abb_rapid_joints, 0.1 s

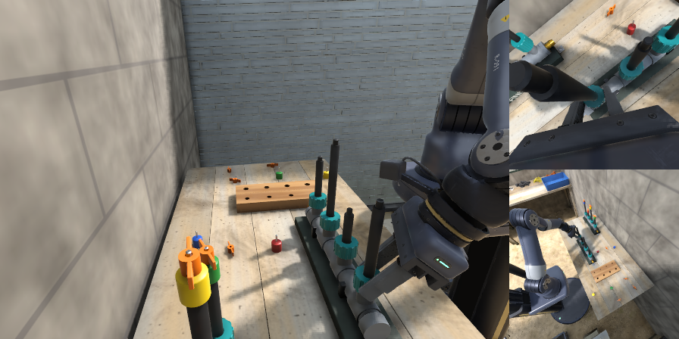R joints -55 46 84 -44 52 -72, 449 345 97, 51 -22 -83, -40 -92 0, 37. Torso joints 514. Base. Camera 628 636 401, -7 -92 -39, -99 10 -4
MoveAbsJ [-55.1,46.0,84.1,-44.2,51.5,-72.3], vmax, fine, tool0;
g_MoveTo 36.8;
Set_torso [513.7];
Set_base [0.0,0.0,0.0];

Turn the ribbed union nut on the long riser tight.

MoveAbsJ [-55.3,49.4,77.3,-39.5,61.3,-65.6], vmax, fine, tool0;
g_MoveTo 27.3;
